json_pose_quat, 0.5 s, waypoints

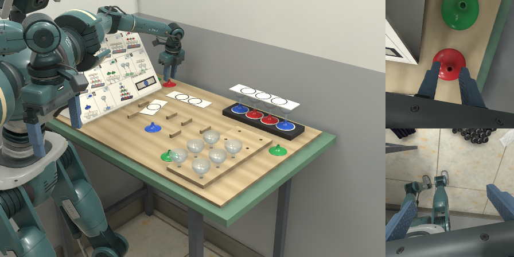R 319 -267 357, 0 0 -100, 0 -100 0, 110. L 74 777 50, -19 7 -98, 36 93 0, 30. Base. Camera 873 -917 807, -33 81 -48, 93 37 -1
{"right": {"position": [0.319, -0.267, 0.357], "rotation": [0.001, -1.000, 0.000, 0.000], "gripper": 0.110}, "left": {"position": [0.074, 0.777, 0.050], "rotation": [0.099, -0.180, -0.979, -0.019], "gripper": 0.030}, "base": [0.000, 0.000, 0.000]}

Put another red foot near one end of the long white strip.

{"left": {"position": [0.075, 0.777, 0.041], "rotation": [0.098, -0.180, -0.979, -0.020], "gripper": 0.006}}
